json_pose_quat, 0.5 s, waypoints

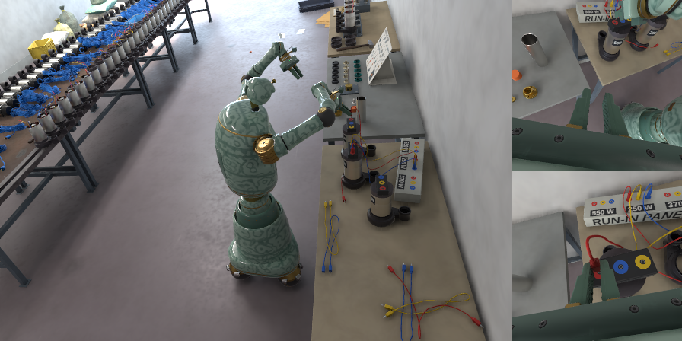R 609 1 270, 65 -29 -71, -40 -92 0, 12. L 450 338 388, 37 -59 -72, -84 -54 1, 19. Base. Camera -147 -1770 1428, 8 79 -61, 96 -23 -17
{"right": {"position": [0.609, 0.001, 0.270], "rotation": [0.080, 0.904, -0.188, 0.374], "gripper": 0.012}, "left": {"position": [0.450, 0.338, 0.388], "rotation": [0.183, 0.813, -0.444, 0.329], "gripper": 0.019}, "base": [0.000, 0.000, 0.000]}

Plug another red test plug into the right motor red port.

{"right": {"position": [0.608, 0.002, 0.254], "rotation": [0.078, 0.906, -0.186, 0.373], "gripper": 0.000}, "left": {"rotation": [0.183, 0.813, -0.445, 0.328]}}
